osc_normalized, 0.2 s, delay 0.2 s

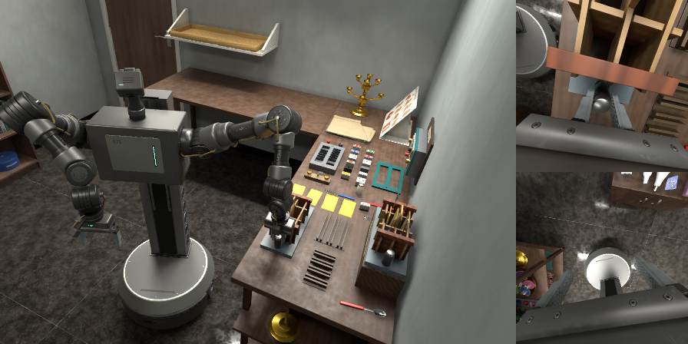R 455 -36 161, 0 0 -100, 0 -100 0, 110. L 296 597 71, -12 5 -99, 36 93 1, 29. Base. Camera 1221 488 1063, -81 0 -58, -4 100 6

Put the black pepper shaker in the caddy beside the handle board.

[0.000, 0.000, 0.000, 0.000, 0.000, 0.000, -1.00, -0.019, 0.007, -0.004, -0.026, -0.063, 0.001, 1.00, 0.000, 0.000, 0.000]
